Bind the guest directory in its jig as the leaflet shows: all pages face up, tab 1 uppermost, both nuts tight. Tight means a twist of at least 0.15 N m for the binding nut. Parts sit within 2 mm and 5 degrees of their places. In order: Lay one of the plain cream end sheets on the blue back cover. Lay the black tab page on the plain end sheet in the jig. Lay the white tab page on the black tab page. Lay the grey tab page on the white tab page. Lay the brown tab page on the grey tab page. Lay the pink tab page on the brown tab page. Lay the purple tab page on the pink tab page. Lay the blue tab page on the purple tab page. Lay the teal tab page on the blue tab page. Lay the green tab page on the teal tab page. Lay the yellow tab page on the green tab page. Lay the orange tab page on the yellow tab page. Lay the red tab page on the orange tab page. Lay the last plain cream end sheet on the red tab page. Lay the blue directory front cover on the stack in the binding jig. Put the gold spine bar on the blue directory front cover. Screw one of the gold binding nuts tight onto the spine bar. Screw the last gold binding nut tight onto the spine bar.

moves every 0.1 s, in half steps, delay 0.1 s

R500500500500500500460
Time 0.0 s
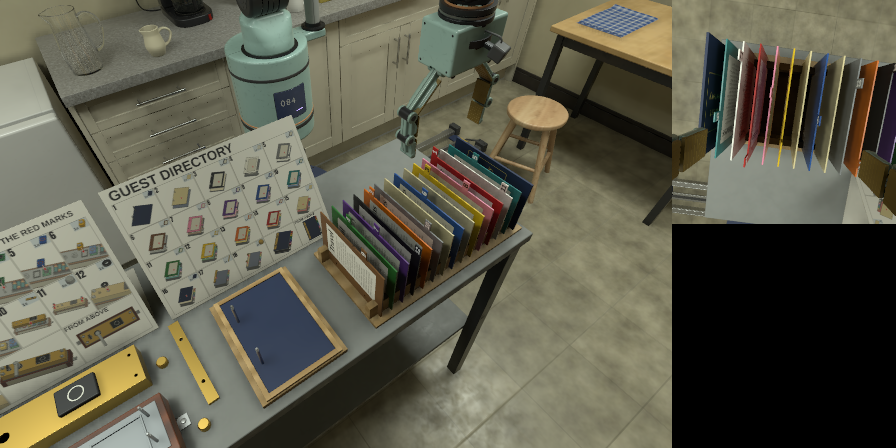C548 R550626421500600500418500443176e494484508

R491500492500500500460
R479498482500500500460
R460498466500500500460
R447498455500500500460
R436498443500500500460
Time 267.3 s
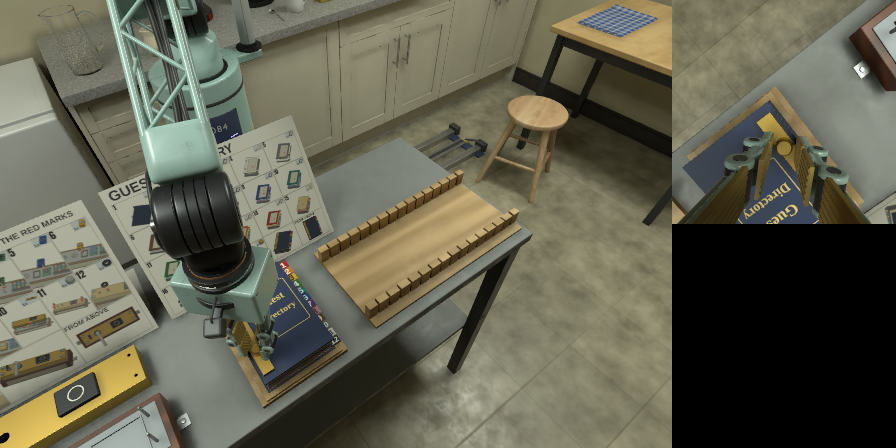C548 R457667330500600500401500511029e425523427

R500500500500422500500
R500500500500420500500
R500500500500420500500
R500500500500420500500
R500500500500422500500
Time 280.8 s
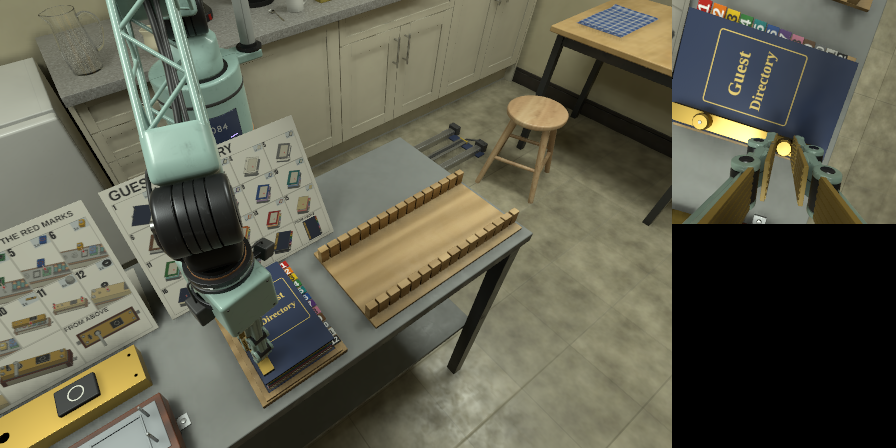C548 R457668330500600500564500423020e425523427

R500500500500578500500
R500500500500580500500
R498500499500580500500
R498500499500580500500
R499500502500580500500
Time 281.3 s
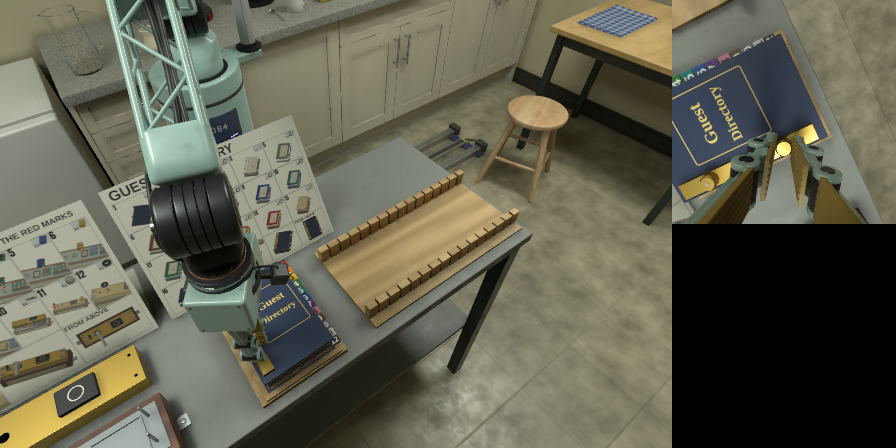C548 R457668330500600500501500400020e425523427

R499500502500580500500
R499500502502578501500
R499500502502580501500
R500500500500580500500
R500500500500580500500
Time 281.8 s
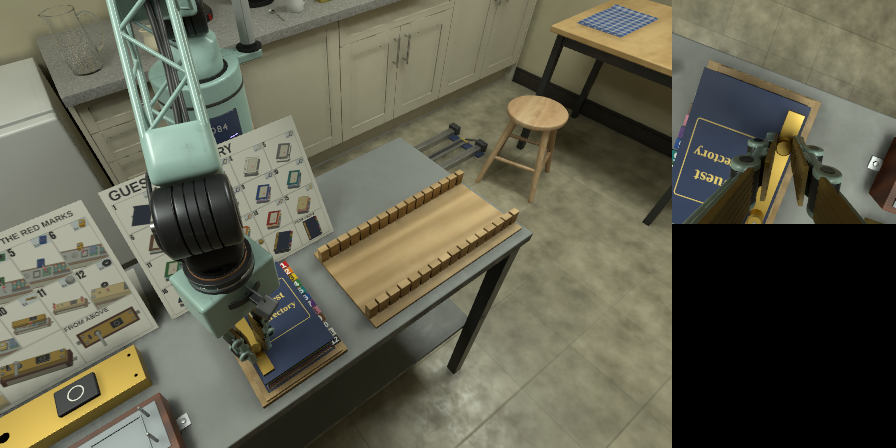C548 R457668330500600500427500432020e425523426

R500500500500578500500
R500500500500578500500
R500500500500580500500
R500500500500580500500
R500500500500580500500
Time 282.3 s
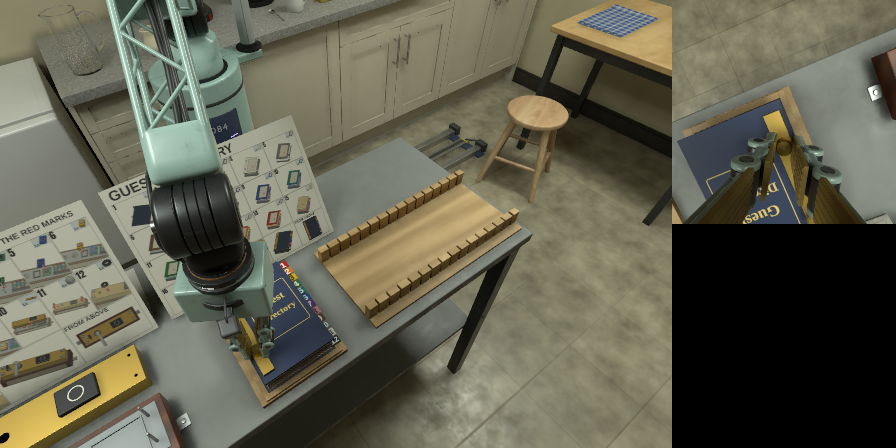C548 R457668330500600500400500500019e425523427

R500500500500580500500
R500500500500580500500
R500500500500580500500
R500500500500580500500
R500500500500580500500
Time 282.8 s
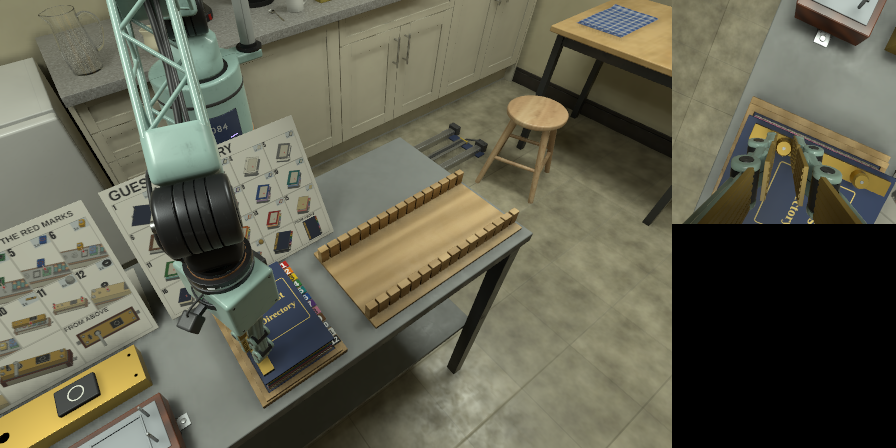C548 R457668330500600500428500569019e425523427

R500500500500580500500
R500500500500580500500
R500500500500580500500
R500500500500580500500
R500500500500580500500
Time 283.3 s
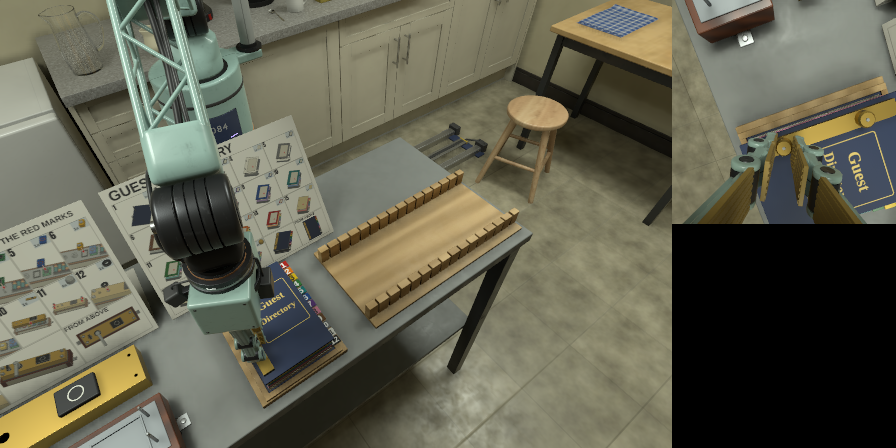C548 R457668330500600500496500600019e425523426

R500500500500578500500
R500500500500580500500
R500500500500580500500
R500500500500580500500
R500500500500580500500
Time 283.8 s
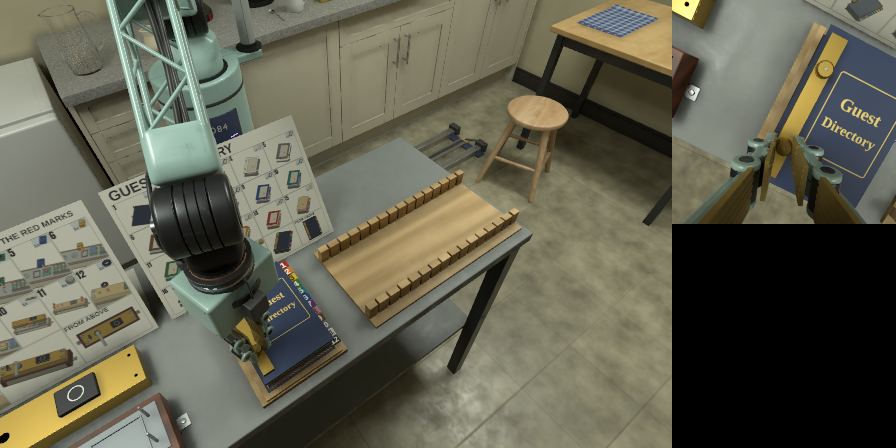C548 R457668330500600500565500576019e425524426

R500500500500560500500
R500500500500528500500
hold
hold
R500500500500500500515
R500500500500500500509
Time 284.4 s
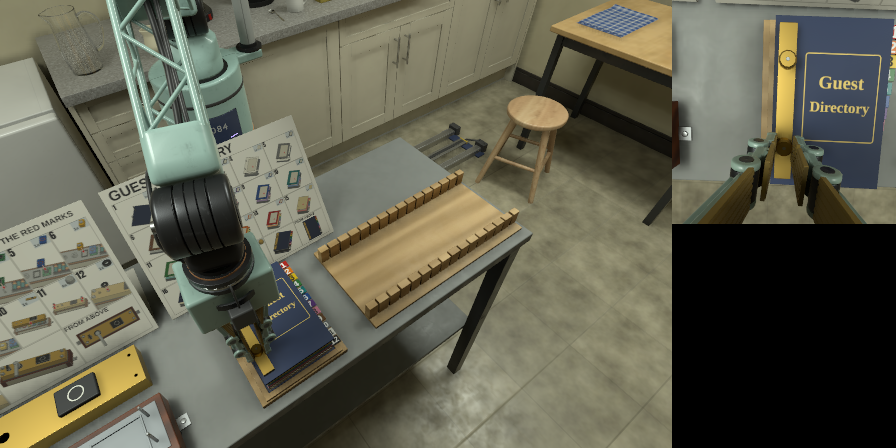C548 R457668330500600500588500548019e425524426

hold
hold
R500500500500494500500
R500500500500466500500
R500500500500438500500
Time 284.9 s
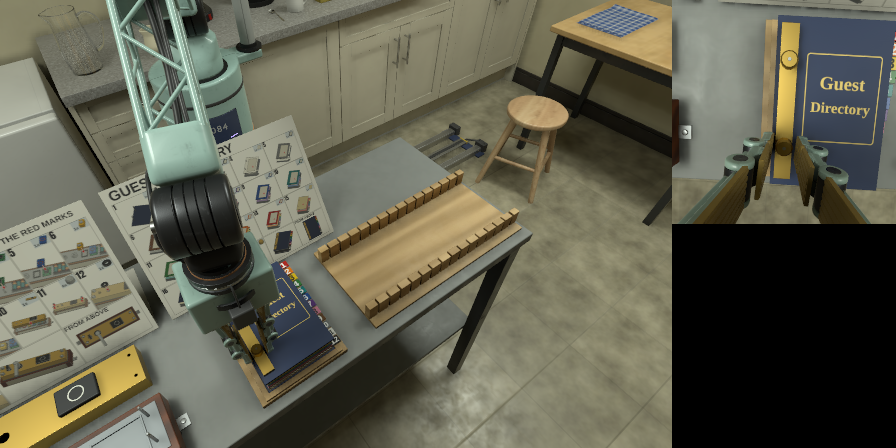C548 R457668330500600500585500553029e425524426

R500500500500424500500
R500500500500420500500
R500500500500420500500
R500500500500418500500
R500500500500420500500
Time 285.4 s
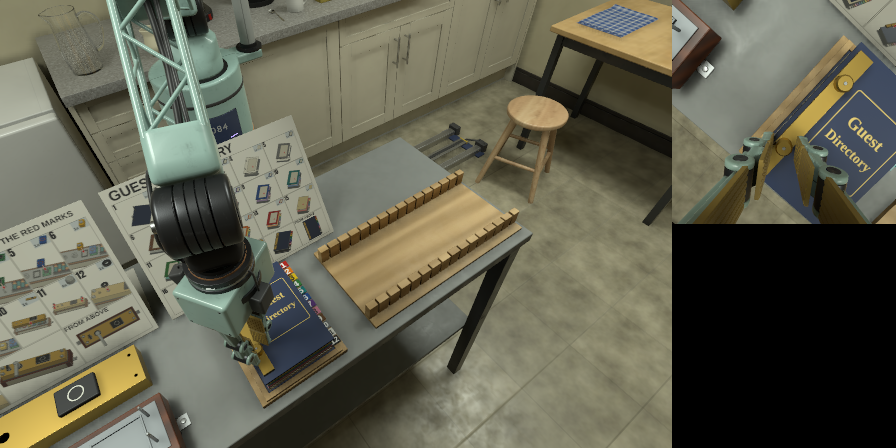C548 R457668330500600500529500596029e425523427

R500500500500420500500
R500500500500420500500
R500500500500420500500
R500500500500422500500
R500500500500422500500
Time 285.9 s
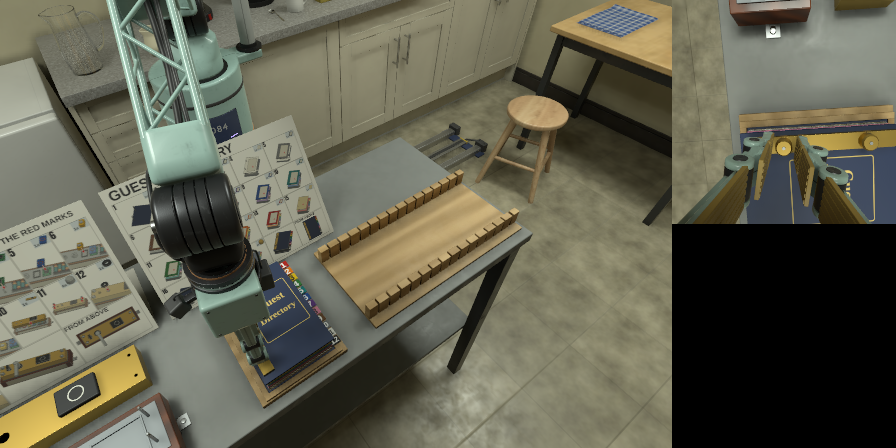C548 R457668330500600500454500589029e425523427

R500500500500420500500
R500500500500420500500
R500500500500420500500
R500500500500420500500
R500500500500420500500
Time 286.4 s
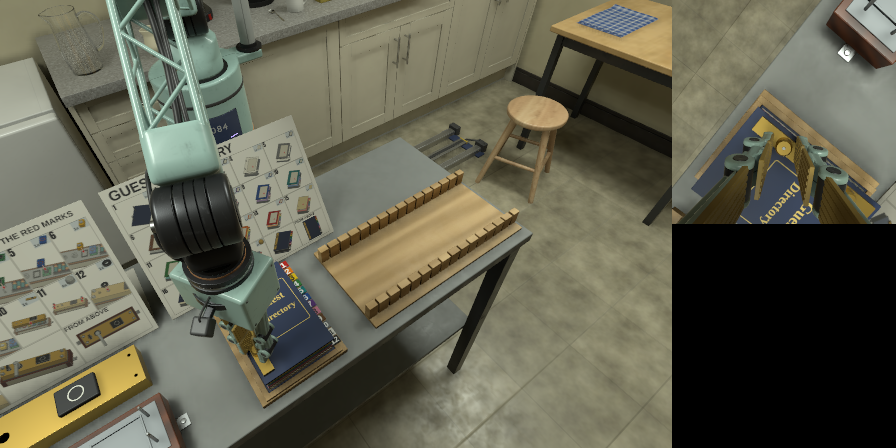C548 R457668330500600500406500533029e425523427

R500500500500422500500
R500500500500422500500
R500500500500420500500
R500500500500420500500
R500500500500420500500
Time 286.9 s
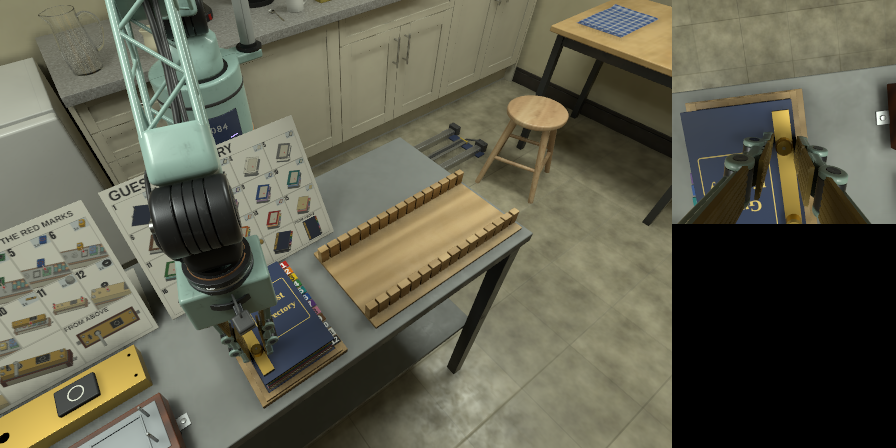C548 R457668330500600500409500459029e425523427

R500500500500422500500
R500500500499420502500
R500500500499420502500
R502500501500420500500
R500500500500420500500
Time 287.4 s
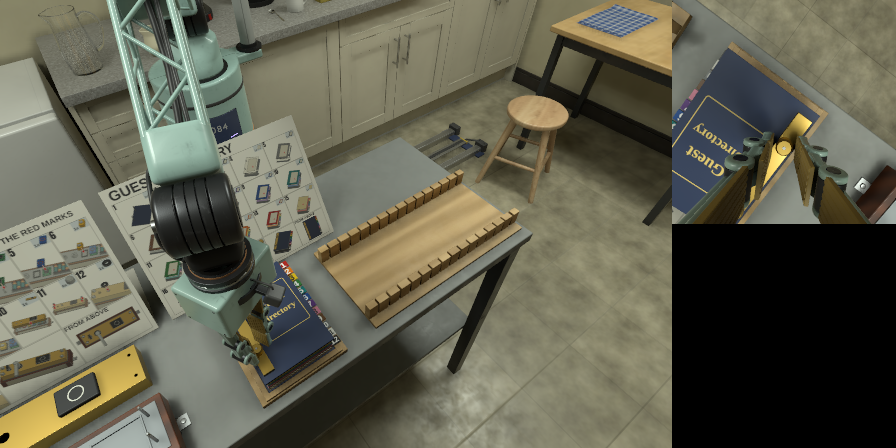C548 R457668330500600500462500408029e425523427

R500500500500422500500
R500498500500422500500
R500500500500420500500
R500500500500420500500
R500500500500420500500
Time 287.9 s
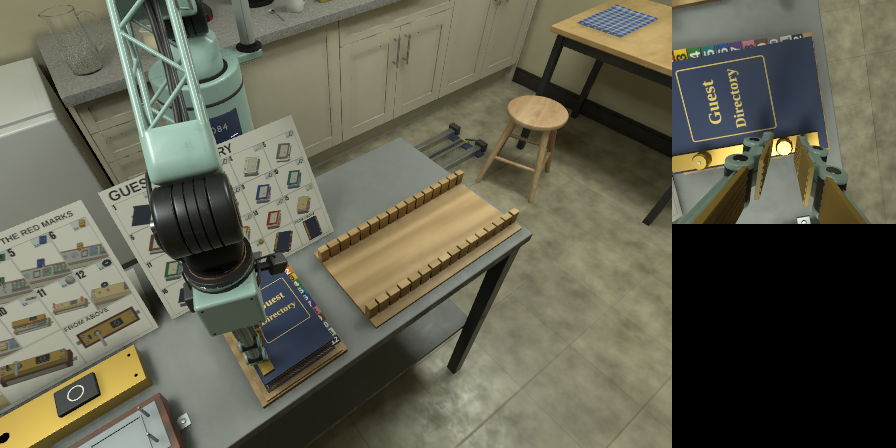C548 R457668330500600500536500407029e425523427

R500500500500420500500
R500500500500420500500
R500500500500420500500
R500500500500420500500
R500500500500422500500
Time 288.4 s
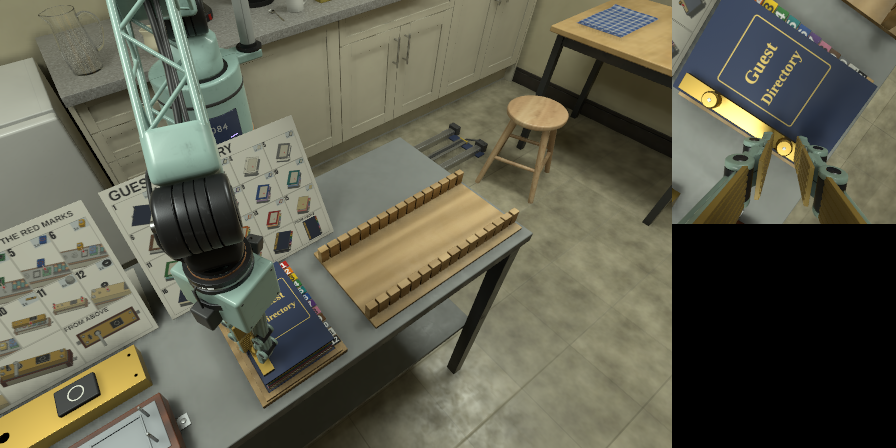C548 R457668330500600500590500457029e425523427

R500500500500422500500
R500500500500426500500
R500500500500454500500
R500500500500484500500
hold
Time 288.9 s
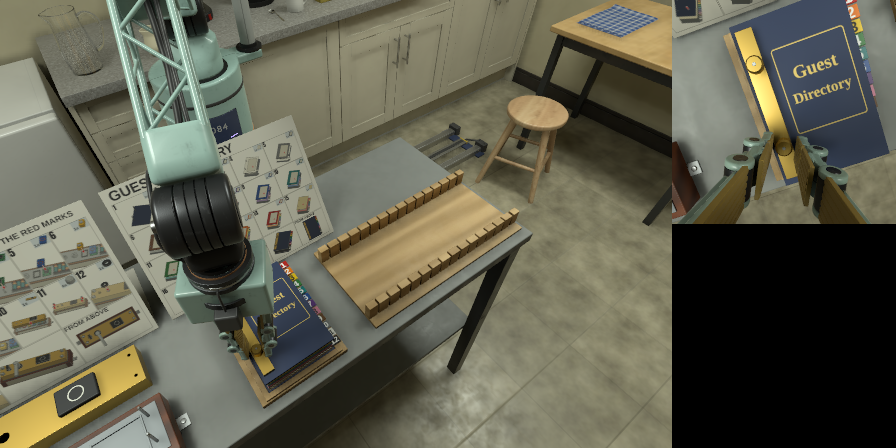C548 R457668330500600500599500514029e425523427

R500500500500502500471
hold
hold
hold
hold
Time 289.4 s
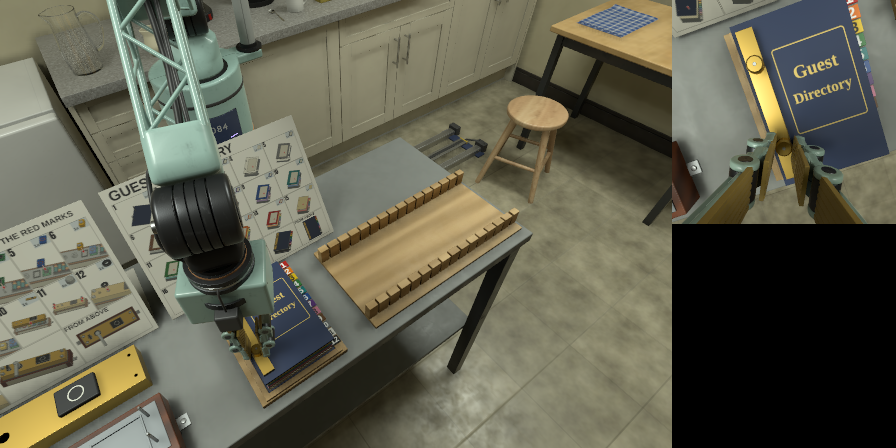C548 R457668330500600500599500513021e425523427

hold
R500500500500506500500
R500500500500534500500
R500500500500564500500
R500500500500578500500
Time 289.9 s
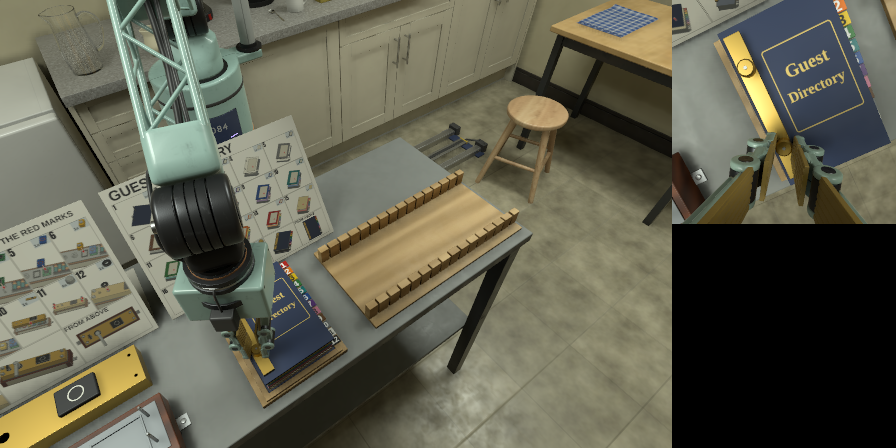C548 R457668330500600500600500496020e425523426

R500500500500580500500
R500500500500578500500
R500500500500578500500
R500500500500580500500
R500500500500580500500
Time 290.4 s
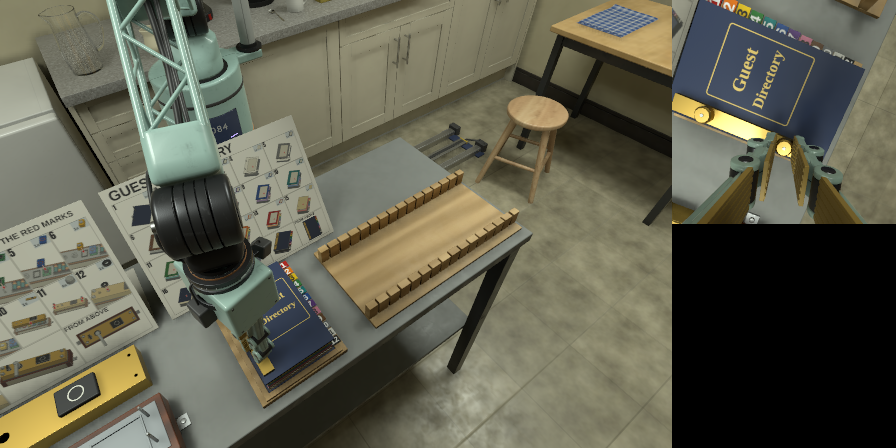C548 R457668330500600500570500429020e425524426

R500500500500580500500
R500500500500580500500
R500500500500580500500
R500500500500580500500
R500500500500580500500
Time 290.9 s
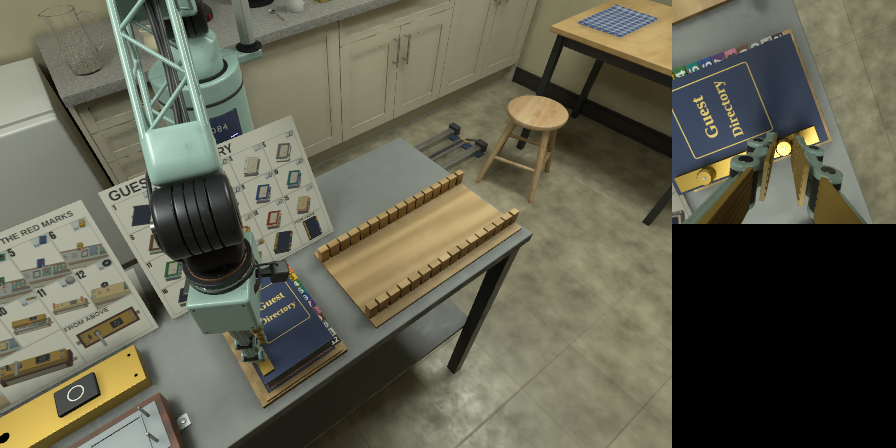C548 R457668330500600500502500400020e425524426

R500500500500580500500
R500500500500580500500
R500500500500580500500
R500500500500580500500
R499500502500580500500
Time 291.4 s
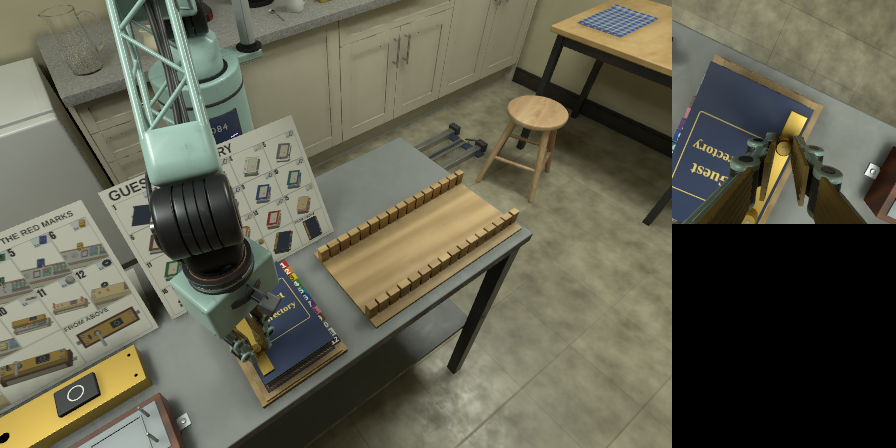C548 R457668330500600500433500426020e425524426

R499500502500580500500
R500500500500580500500
R500500500502580501500
R500500500502580501500
R500500500500582500500
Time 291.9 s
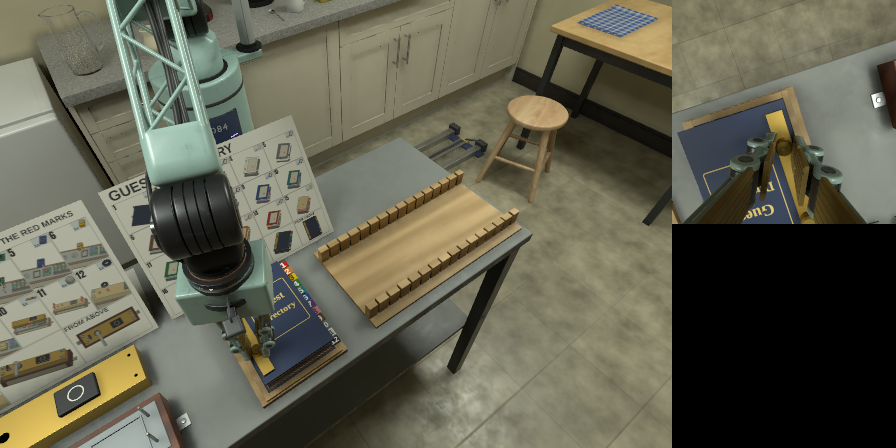C548 R457668329500600500400500492020e425524426

R500500503500580500500
R502500501500580500500
R502500501500580500500
R500500500500580500500
R500500500500580500500
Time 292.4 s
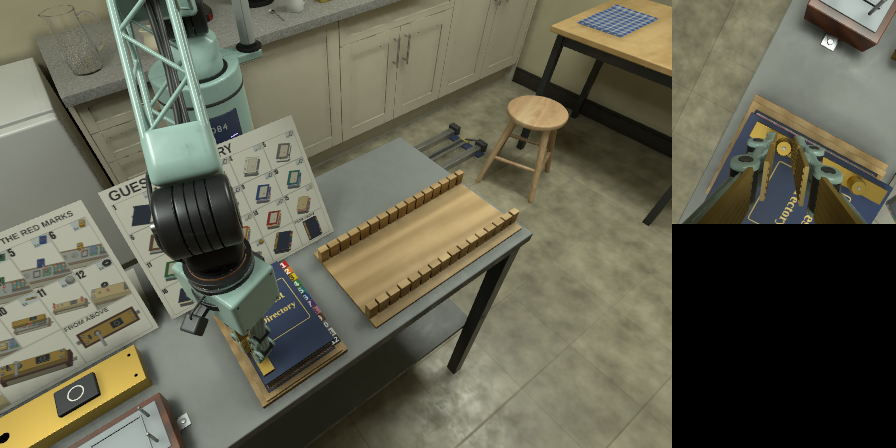C548 R457668330500600500423500563020e425524426

R500500500500580500500
R502500501500580500500
R502500501500580500500
R502500501500580500500
R500500500500580500500
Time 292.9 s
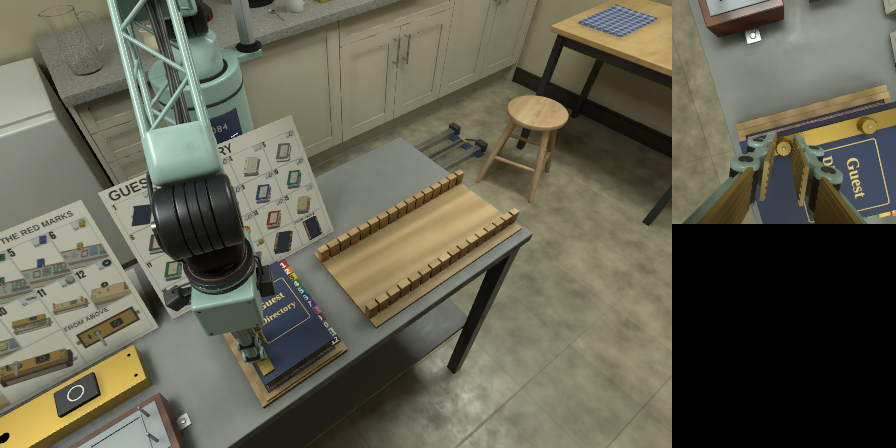C548 R457668330500600500487500599020e425524426

R500500500500580500500
R500500500498580499500
R500500500498582499500
R500500500500580500500
R500500500500580500500
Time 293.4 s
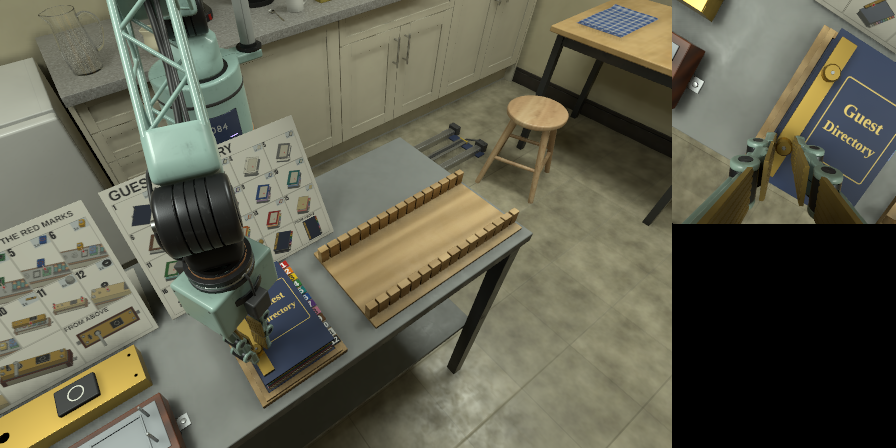C548 R457668330500600499559500581021e425523427

R500500500500576500500
R500500500500548500500
hold
hold
hold
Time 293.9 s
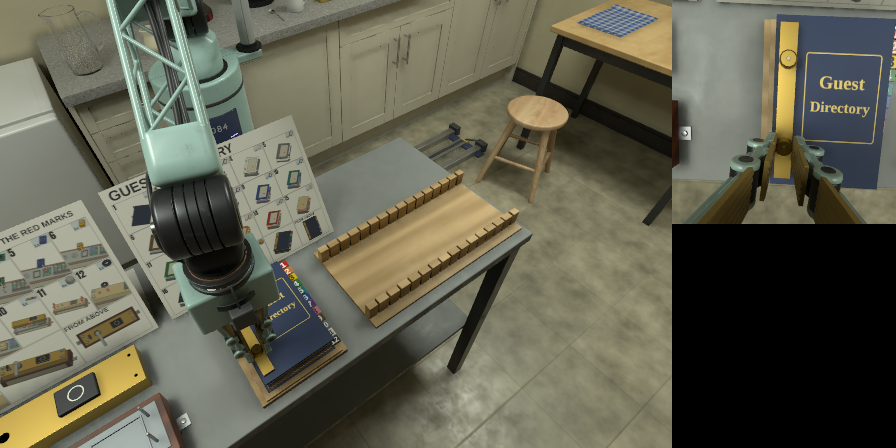C548 R457668330500600500587500549020e425524426

R500500500500502500514
R500500500500502500508
hold
hold
hold
hold
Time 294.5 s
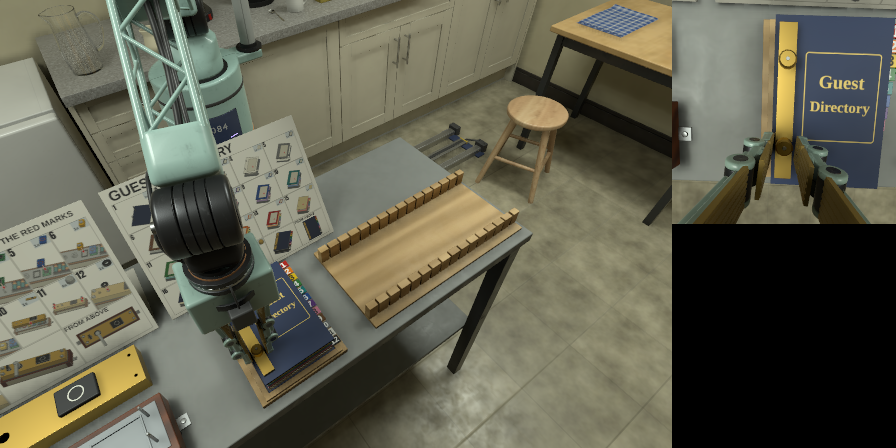C548 R457668330500600500588500548029e425524426

R500500500500482500500
R500500500500448500500
R500500500500426500500
R500500500500420500500
R500500500500420500500
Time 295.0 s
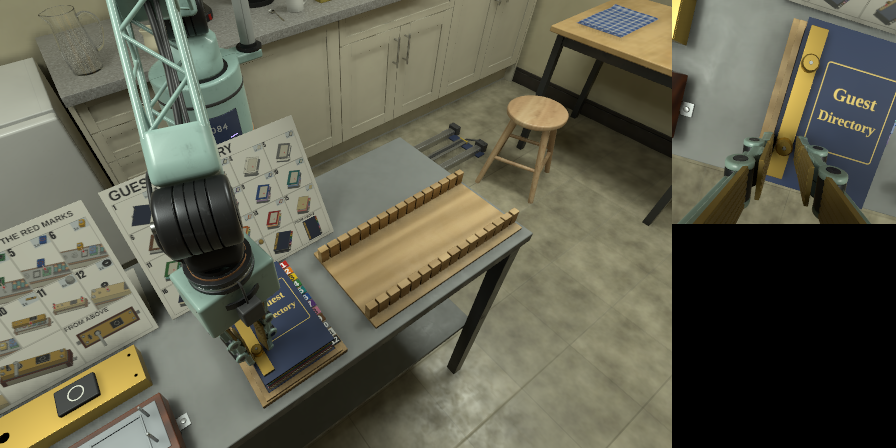C548 R457668330500600500567500574028e425524426

R500500500500420500500
R500500500500420500500
R500500500500420500500
R500500500500420500500
R500500500500420500500
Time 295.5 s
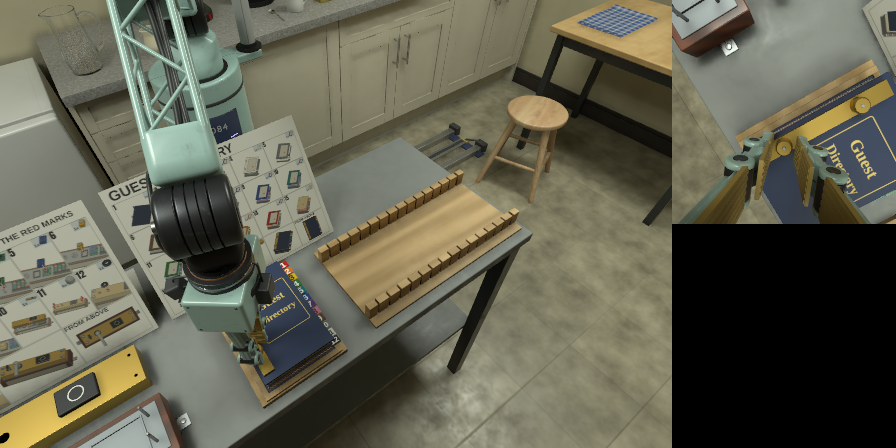C548 R457668330500600500497500600028e425524426

R500500500500420500500
R500500500500426500500
R500500500500454500500
R500498500500484500500
hold
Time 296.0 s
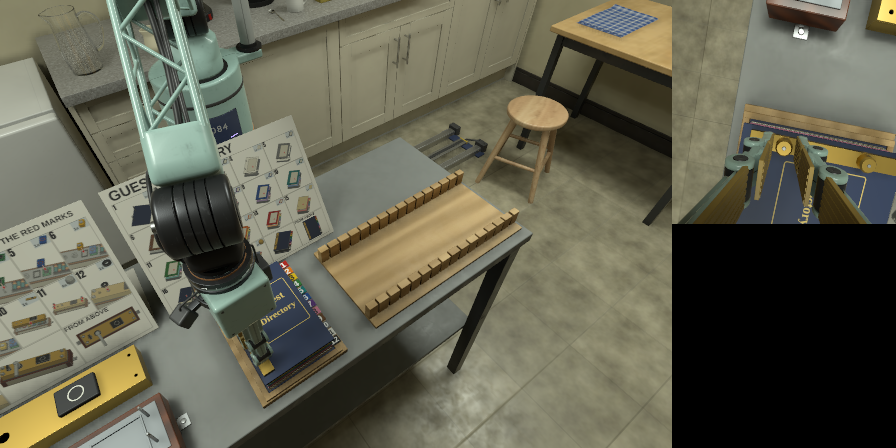C548 R457668330500600500437500577028e425523426

R500500500500500500471
hold
hold
hold
hold
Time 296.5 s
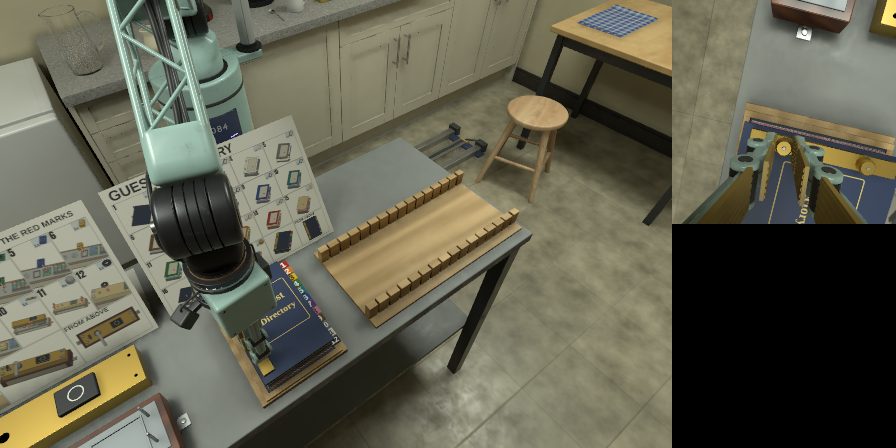C548 R457668330500600500436500576020e425523426

hold
R500500500500506500500
R500500500500536500500
R500500500500568500500
R500500500500582500500
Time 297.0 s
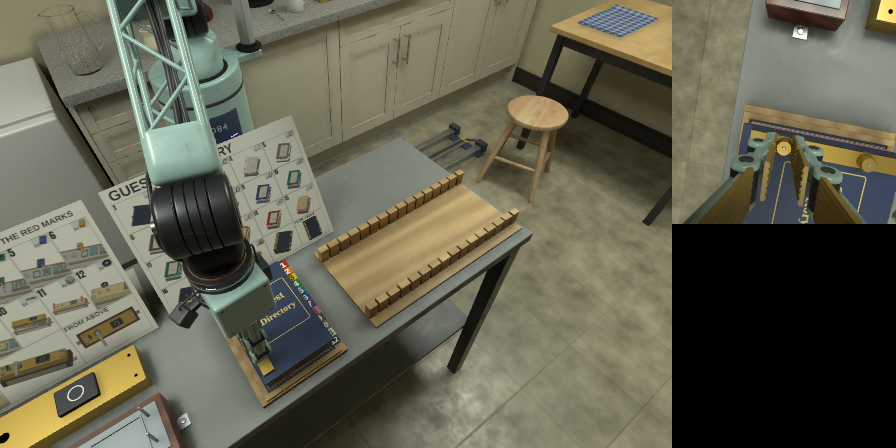C548 R457668330500600500444500583020e425523427

R502500501500584500500
R500500500500584500500
R500500500500582500500
R500500500500558500500
R500500500500526500500
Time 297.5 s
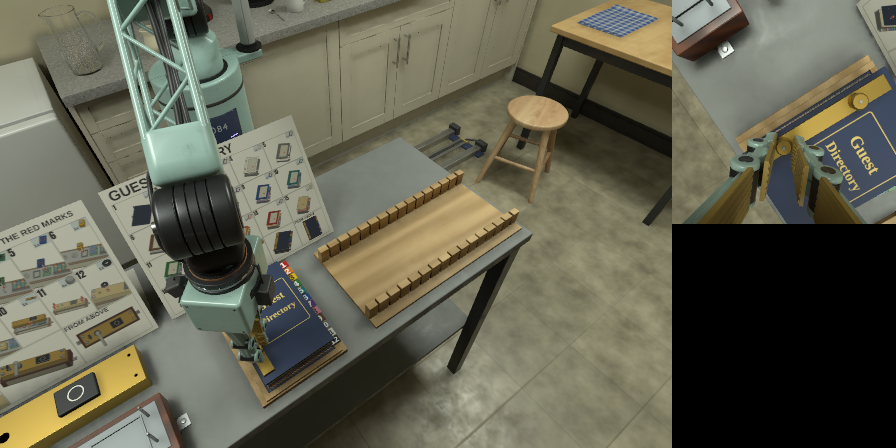C548 R457668330500600500510500600020e425524426

hold
hold
R500500500500530500500
R500500500500554500500
R500500500500542500500
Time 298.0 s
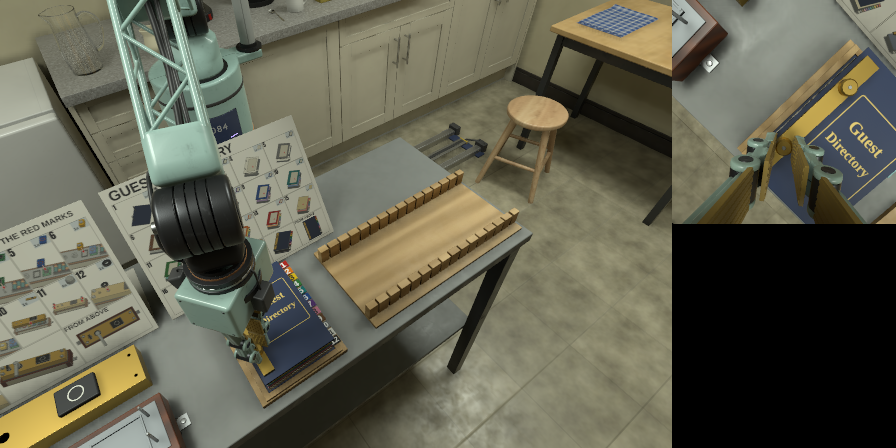C548 R457668330500600500535500594021e425524426

hold
hold
hold
R500500500500530500500
R500500500500560500500
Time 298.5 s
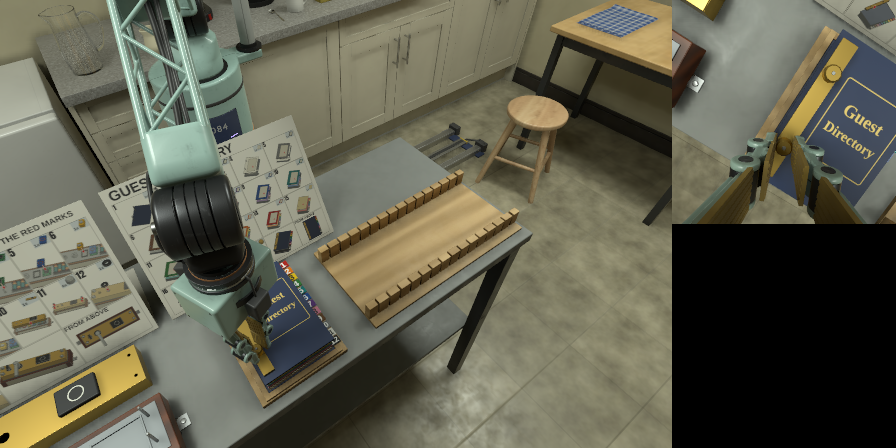C548 R457668330500600500551500586020e425524426

R500500500500570500500
R500500500500564500515
R500500500500540500511
R500500500500516500500
hold
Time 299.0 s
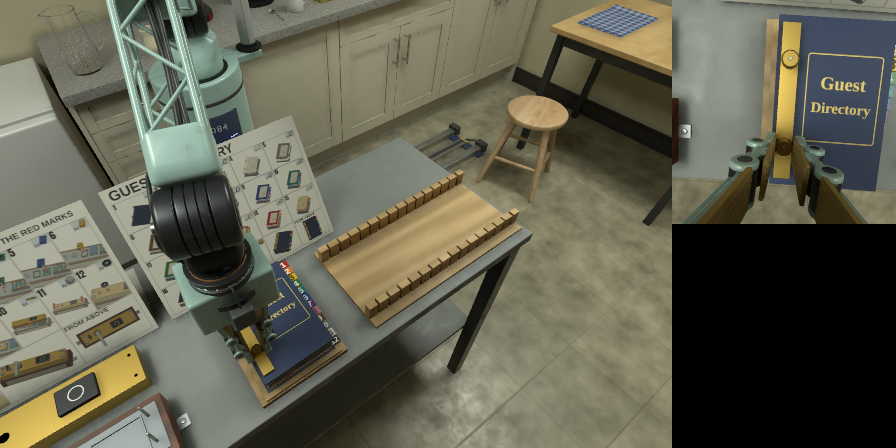C548 R457668330500600500587500549027e425524426

R500496500
R500478500
R499462504500496500500
R490466515500484500500
R484484525500472500500
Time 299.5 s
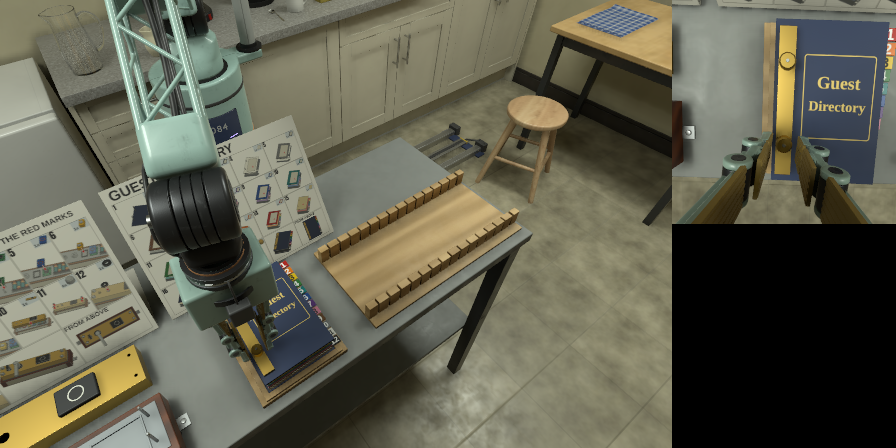C548 R457664330500600500587500549032e425521428

R478496532500466500500
R476498535500462500500
R475498536500462500500
R476500535502462501500
R476498535502462501500
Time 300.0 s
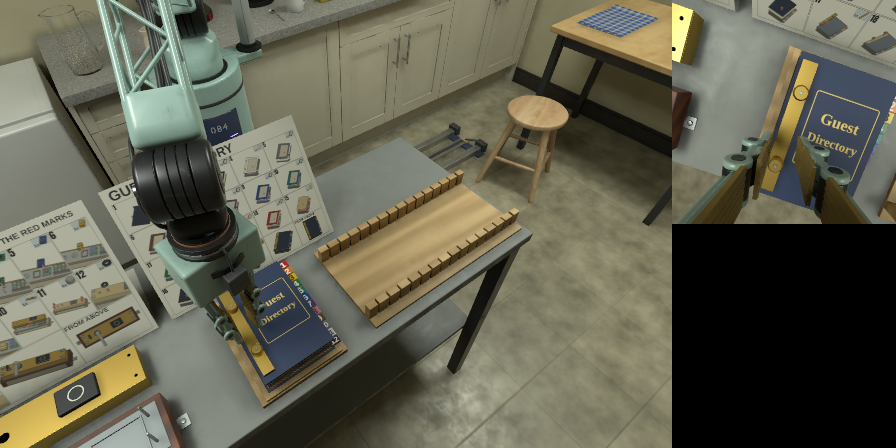C548 R451662338500600499568501574032e421512433

R476498535503464500500
R476498535503464500500
R477500533502464501500
R478500532502466501500
R482500527502472501500
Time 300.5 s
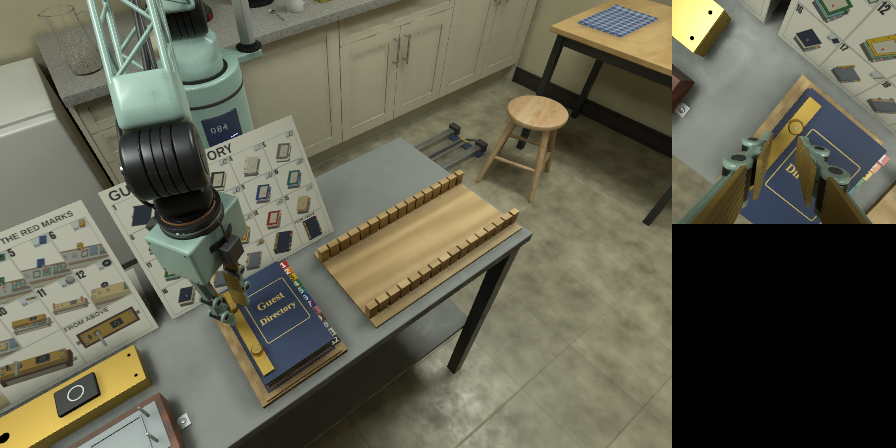C548 R445662347501600499538501593032e418505438

R487512518502482501500
R494524510503490503500
R497528503
R499528502502498501500
R500518500
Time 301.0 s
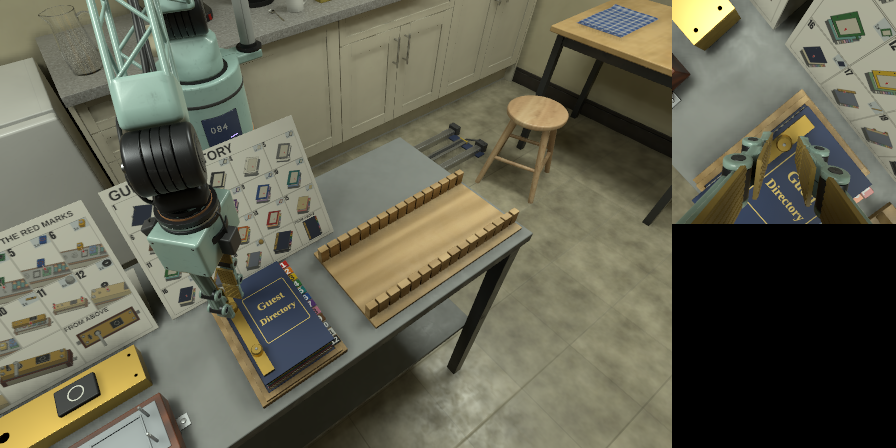C548 R442665352500600500523500597032e417504438

hold
R500498500
hold
R500500500500500500468
hold
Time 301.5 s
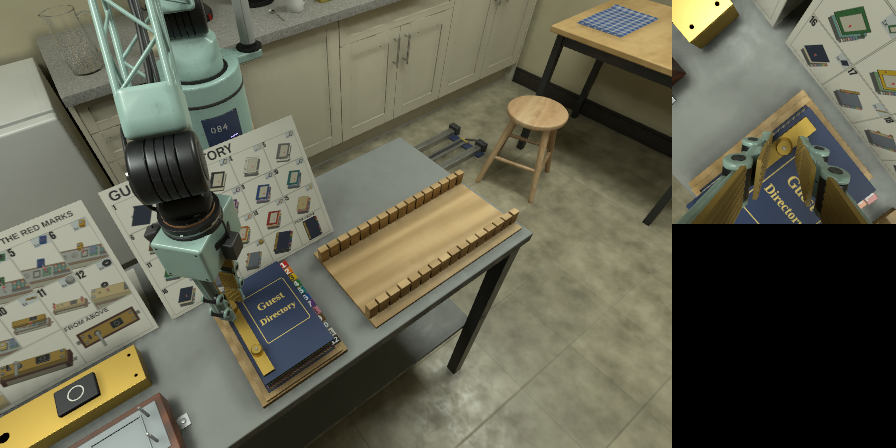C548 R441668352500600500522500598032e417506437

R500500500
hold
hold
hold
R500500500500506500500
R500500500500534500500
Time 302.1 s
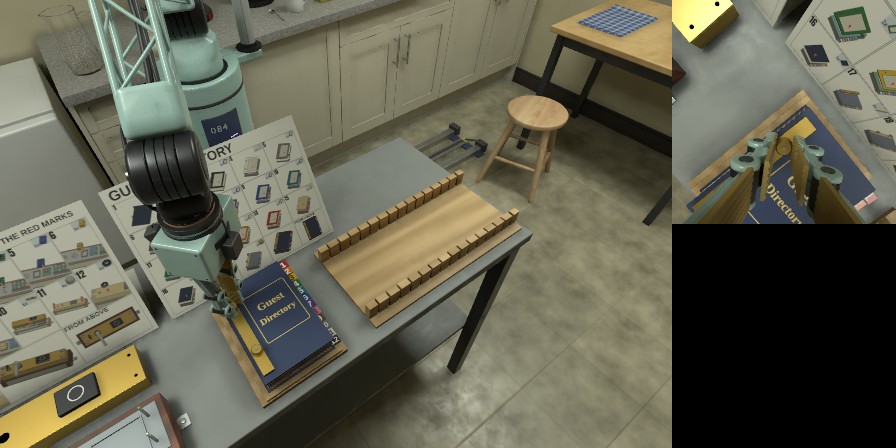C548 R441668352500600500522500598020e417506437

R500500500500564500500
R500500500500578500500
R500500500500582500500
R500500500498580499500
R500500500498554499500
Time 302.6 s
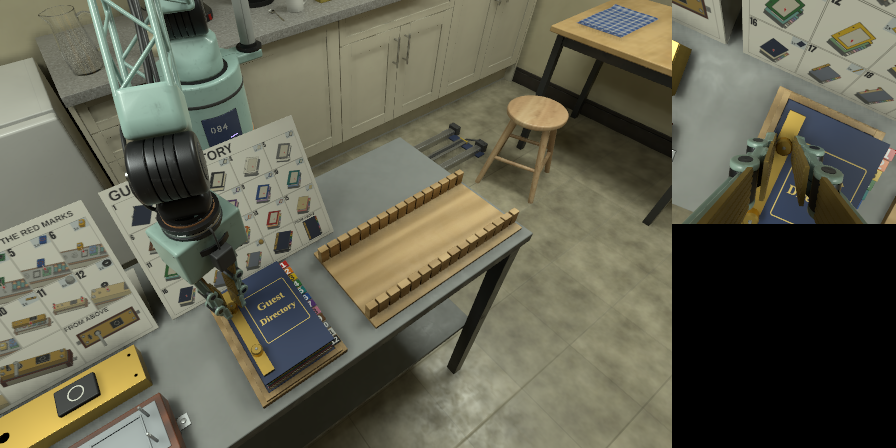C548 R441668352500600500569500572021e417506437

R500500500500522500500
hold
hold
R500500500500498500514
hold
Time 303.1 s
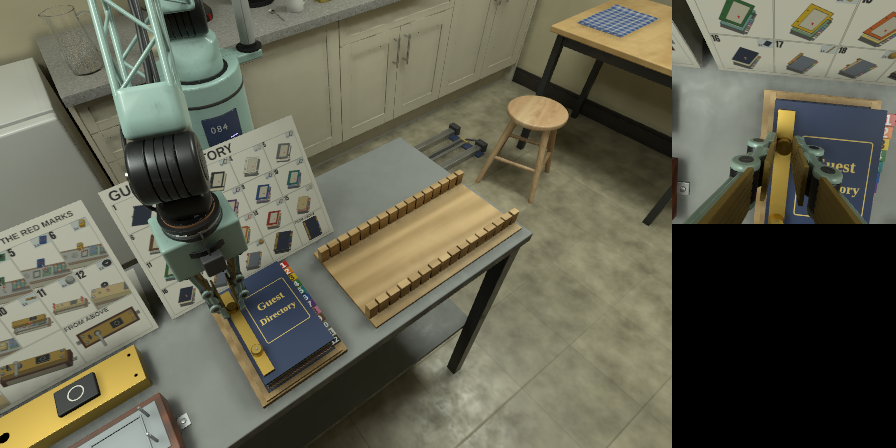C548 R442668352500600500585500553020e417506437

R500500500500500500500
hold
R500498500
R500486500
R500468500
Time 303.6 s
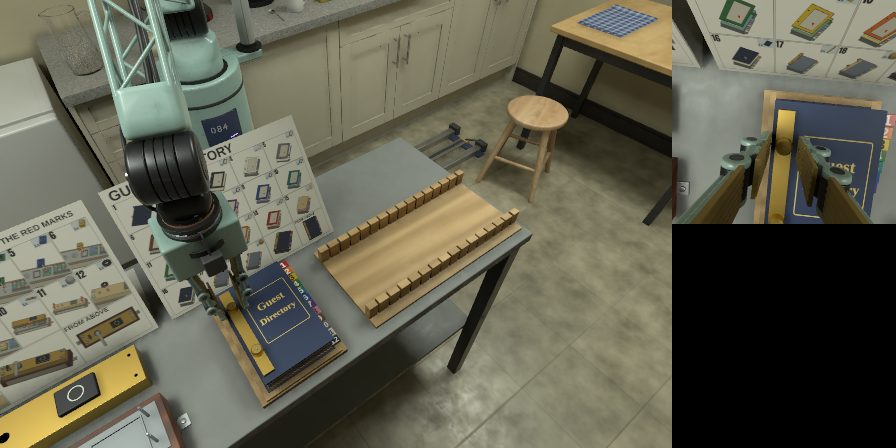C548 R441668352500600500585500553034e417506437

R499448502
R498432506
R495420509
R491412514
R488420514
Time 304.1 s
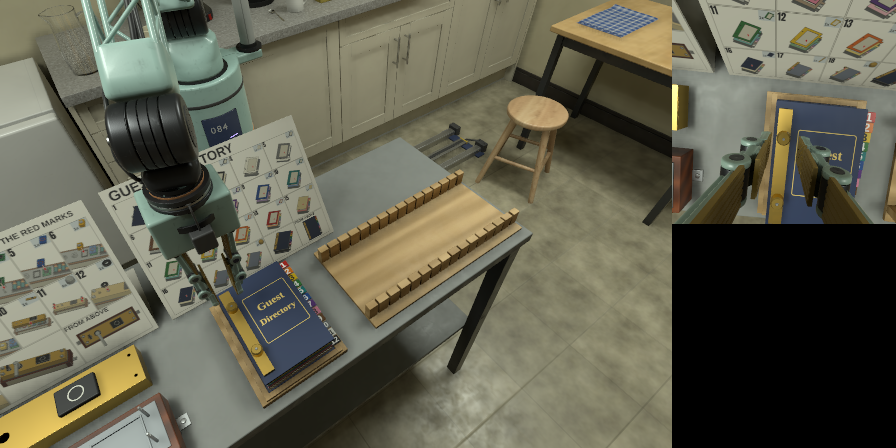C548 R441653353500600499585500553034e415497444

R490432512
R494450508
R496466507
R497482503
hold
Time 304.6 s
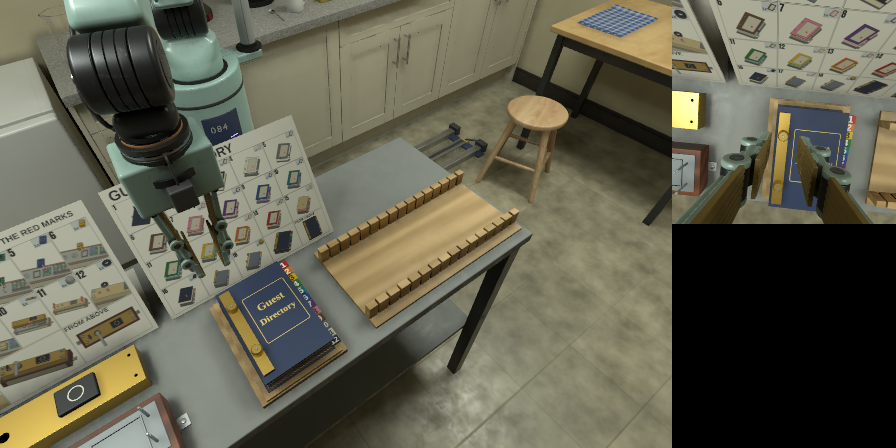C548 R439636356500600499585500553034e412488453

hold
R500500500
hold
hold
hold
